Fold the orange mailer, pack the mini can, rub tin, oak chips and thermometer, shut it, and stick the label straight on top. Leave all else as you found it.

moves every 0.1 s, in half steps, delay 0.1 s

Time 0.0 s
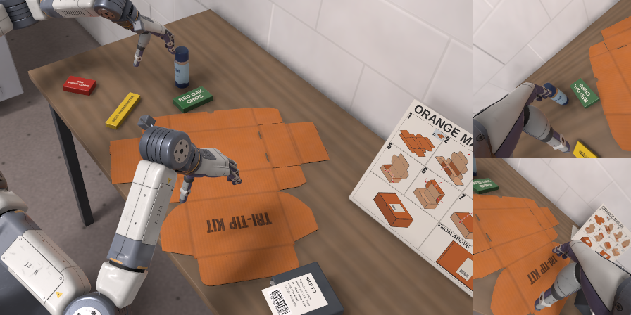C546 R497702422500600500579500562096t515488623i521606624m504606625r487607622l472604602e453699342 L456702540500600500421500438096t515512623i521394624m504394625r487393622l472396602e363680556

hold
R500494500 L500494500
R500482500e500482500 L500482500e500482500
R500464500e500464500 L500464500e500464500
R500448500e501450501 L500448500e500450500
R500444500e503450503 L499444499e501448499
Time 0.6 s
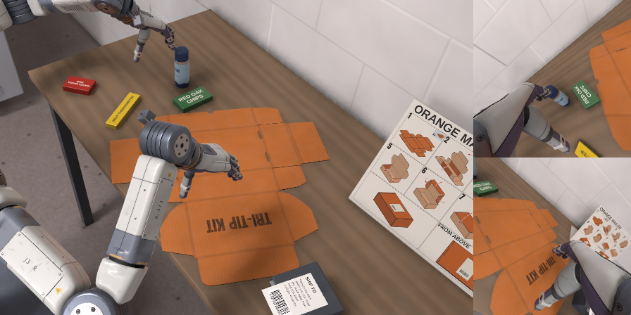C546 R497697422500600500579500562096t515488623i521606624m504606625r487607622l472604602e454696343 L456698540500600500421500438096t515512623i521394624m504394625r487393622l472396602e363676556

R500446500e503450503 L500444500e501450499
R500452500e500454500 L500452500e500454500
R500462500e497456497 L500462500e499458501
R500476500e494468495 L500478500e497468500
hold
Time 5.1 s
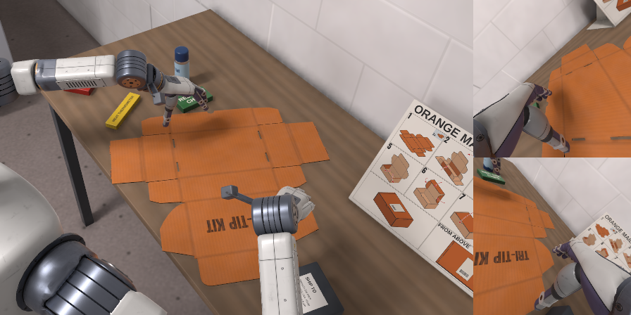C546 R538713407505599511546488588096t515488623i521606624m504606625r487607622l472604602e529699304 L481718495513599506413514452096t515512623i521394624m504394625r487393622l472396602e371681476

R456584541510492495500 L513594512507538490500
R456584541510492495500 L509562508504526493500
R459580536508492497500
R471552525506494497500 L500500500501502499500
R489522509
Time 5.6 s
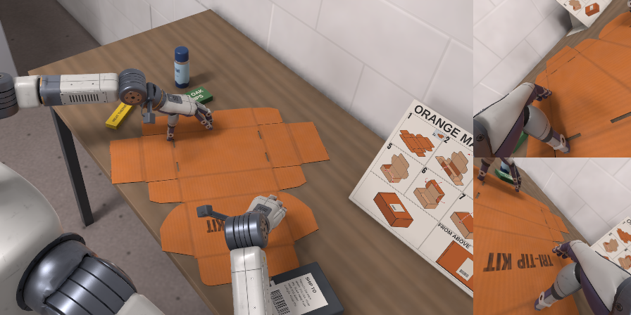C546 R527733417508598518540480590096t515488623i521606624m504606625r487607622l472604602e521713307 L483734497520598505406520473096t515513623i521394624m504394625r487393622l472396602e370689473

R499502501 L500500500
hold
hold
Lt504497501i500497499m500499500
Lt531478502i501487494m500492499r500497499
Lt556448490i503478488m500478495r499488496l498496497
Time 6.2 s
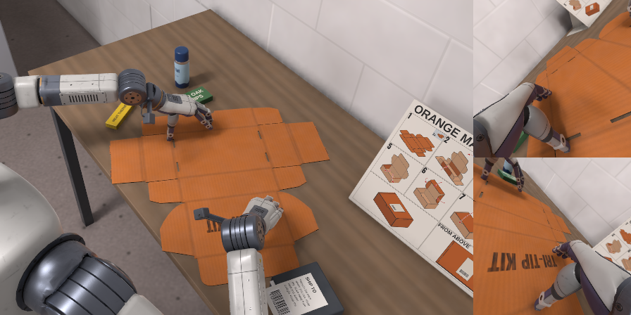C546 R527734418508598519539479590096t515488623i521606624m504606625r487607622l472604602e519714307 L483734497520598506406521473096t517511623i521393624m504393625r487393622l472396602e370689473

Lt556421470i505468477m500465486r497475488l494493495
Lt522410454i505474479m500468483r496472484l491487489
Lt488428458m500479486r497480486l490484486
Li501494494m500489491r498489491l493488489
Lt487487493i500497496m501494495r499493493
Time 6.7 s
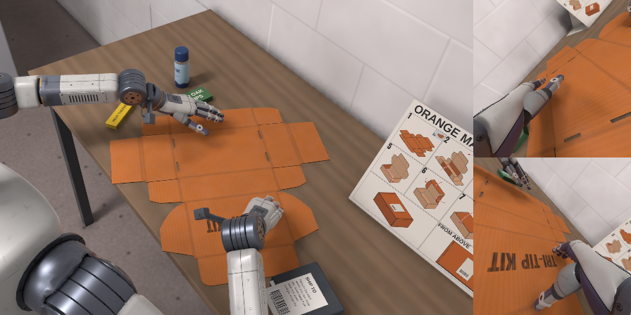C546 R527734418508598519539479590096t515488623i521606624m504606625r487607622l472604602e519714307 L483734497520598506406521473033t569405578i527360602m504353608r484362605l463383592e370689473

Lt492496499i500497496m501495495r499494493l499497497
Rt504503501i500503499 Ll500500499
Rt532522502i501513494m500508499r500503499 Lm500498498
Rt556552490i503522488m500522495r499512496l498504497
Rt556579470i505532477m500536486r497525488l494507495 Ll499496495
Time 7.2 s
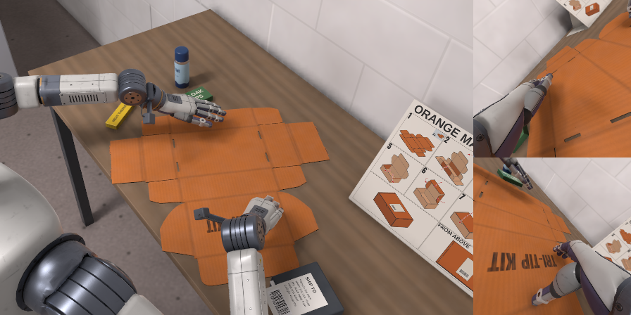C546 R527734418508598519539479590096t532497625i522612621m504611625r487608621l472604602e519714307 L483734497520598506406521473028t556396574i526360601m505347602r483355597l461382591e370689473

Rt521590454i505526479m500532483r496528483l491513489
Rt488571459m501521486l490516486
Rt477541475i501506494m501510491r498510492l493512489
Rt485515491i500503496m500506494r499508492
Rt492504499i500503496m500505495r499507493l499503497
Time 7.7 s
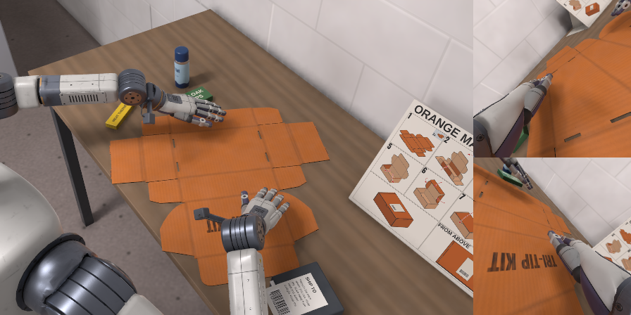C546 R527734418508598519539479590028t560601575i527640601m505649606r483639603l461620590e519714307 L483734497520598506406521473028t556396574i526360601m505347602r483355597l461380588e370689473

Rl500500499e510488495
Re531460493
Rt499501499e548436489
Rl499504495e552426491
Re545428495
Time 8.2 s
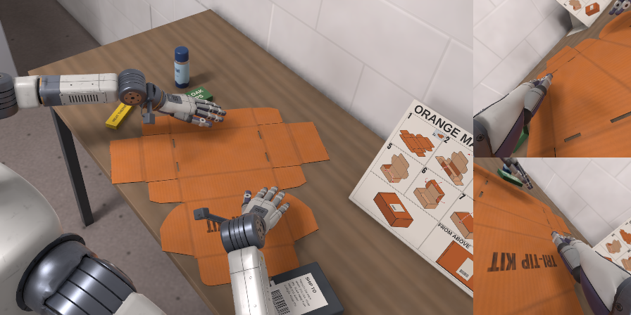C546 R527734418509598519539479590028t556604575i526640601m504653602r482645597l461618591e524708306 L483734497520598506406521473028t556396574i526360601m505347602r483355597l461380588e370689473

Re538432497
Re533438500 L500500500
Re530440503
Re526446505
Re521450506
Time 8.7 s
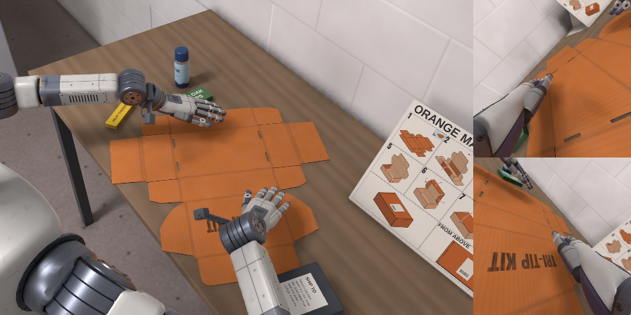C546 R527734418509598519539479590028t555604574i526640601m504653602r482645597l461620588e533692305 L483734497520598506406521473028t556396574i526360601m505347602r483355597l461380588e370689473

Re516462506
hold
hold
hold
R500526500 L500526500
